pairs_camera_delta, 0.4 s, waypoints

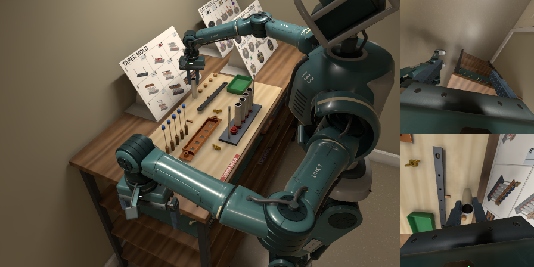R -31 -242 1501, 6 76 64, -99 -5 15, 26. L -113 197 759, 6 76 64, -95 -16 27, 110. Base. Camera 1742, -5 -76 -65

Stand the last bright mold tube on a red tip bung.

R: position x=+18 y=-13 z=-63 rotation rx=+0.4 ry=-0.2 rz=+0.1 grip=-11 | L: position x=+0 y=+0 z=+0 rotation rx=-0.2 ry=+0.3 rz=+0.3 | base forward=+0 left=+0 turn_left=+0.0
